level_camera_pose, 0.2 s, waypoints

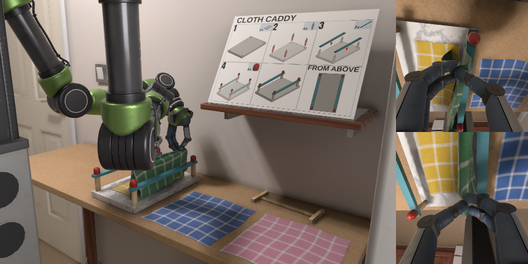R -191 360 1038, -9 99 6, 80 11 -59, 0, tips 0 1 142, 12 13 145, -12 15 145. L -61 360 1187, 4 100 -3, 81 -5 -59, 0, tips 0 -3 142, 12 -16 145, -12 -16 146. Base. Camera 501, 0 24 97, 100 -1 0
R452590509491599506580511441000t500500500i500500500m500500500 L485590547504600497581495441000t500500500i500500500m500500500 B500500500

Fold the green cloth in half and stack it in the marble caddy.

R448593512489599509580514441001t500509496i500489496m500494498 L481593549503600498581497441000t500491495i500509497m500509496
